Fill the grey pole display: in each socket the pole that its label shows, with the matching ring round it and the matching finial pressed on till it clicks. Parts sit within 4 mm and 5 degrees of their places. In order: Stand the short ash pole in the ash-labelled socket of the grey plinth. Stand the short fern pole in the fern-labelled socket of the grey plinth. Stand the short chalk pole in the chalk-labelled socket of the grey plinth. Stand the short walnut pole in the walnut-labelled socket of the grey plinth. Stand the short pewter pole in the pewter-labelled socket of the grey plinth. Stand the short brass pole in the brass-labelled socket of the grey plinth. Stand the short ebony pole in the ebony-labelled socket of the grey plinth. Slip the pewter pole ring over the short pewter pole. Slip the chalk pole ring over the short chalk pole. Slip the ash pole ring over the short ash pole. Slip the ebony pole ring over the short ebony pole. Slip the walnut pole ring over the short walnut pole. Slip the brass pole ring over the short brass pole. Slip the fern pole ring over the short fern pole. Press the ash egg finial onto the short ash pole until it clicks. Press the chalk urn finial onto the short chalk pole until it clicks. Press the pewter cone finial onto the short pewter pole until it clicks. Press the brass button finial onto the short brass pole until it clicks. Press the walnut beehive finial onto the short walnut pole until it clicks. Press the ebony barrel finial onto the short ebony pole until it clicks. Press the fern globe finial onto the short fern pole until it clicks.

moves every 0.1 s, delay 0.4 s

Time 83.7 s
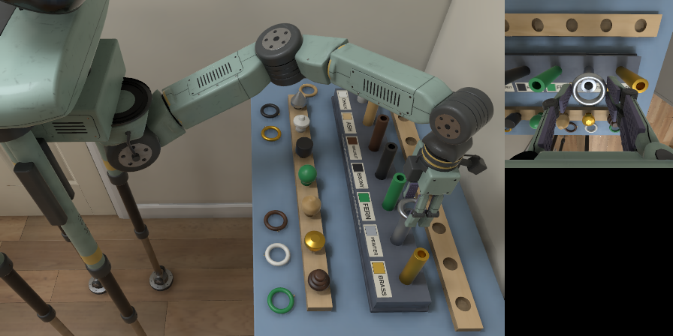C551 R580681371500600500500500400054e517638433

R500544500
R500538500
R500531500
R500521500
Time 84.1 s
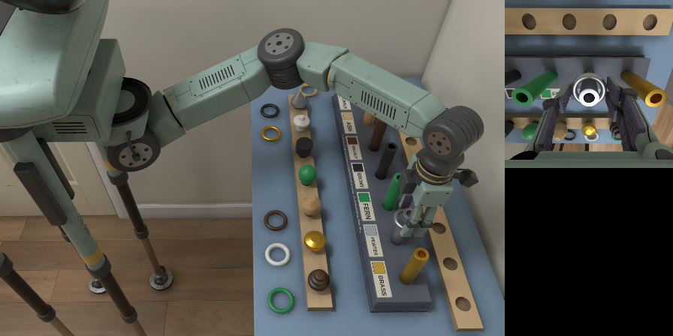C551 R580693372500600500500500400054e518642436

R500512500
R500505500
R500502500
hold
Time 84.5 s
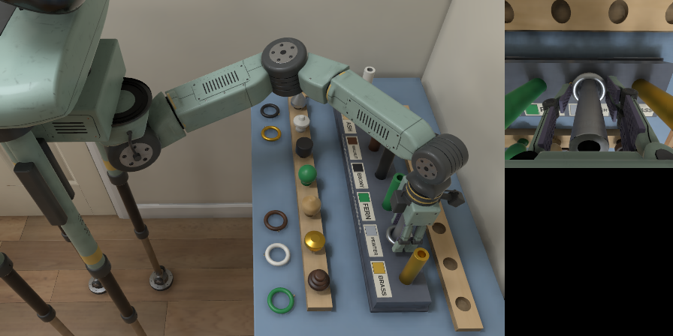C551 R580708372500600500500500400054e519650438

hold
R500500500500500500515
hold
hold
hold
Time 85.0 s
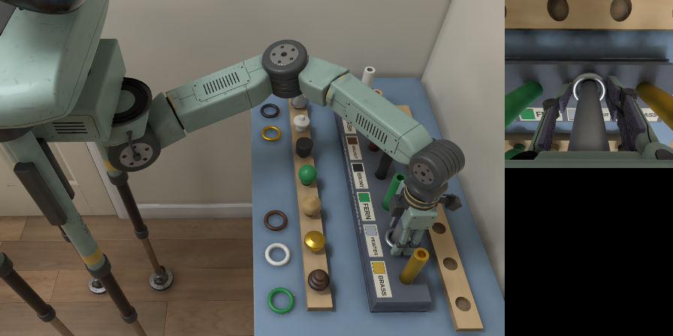C551 R580710372500600500500500400054e520651439

hold
hold
hold
hold
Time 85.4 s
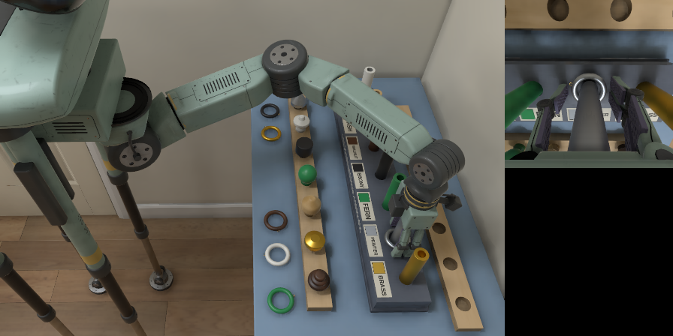C551 R580710372500600500500500400069e520651439

R495495500
R488491499
R474487499
R461487498
R452487497500502500500
R449489497500505501500e487492521
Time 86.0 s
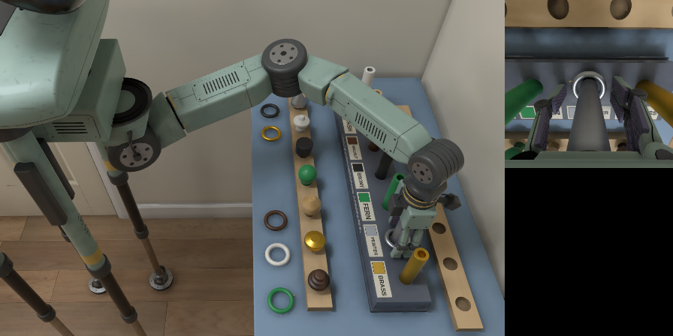C551 R579709371500600500500500400069e520651439

R447490497500506501500
R447491497500506501500
R447492496500506501500
R448495497500506501500
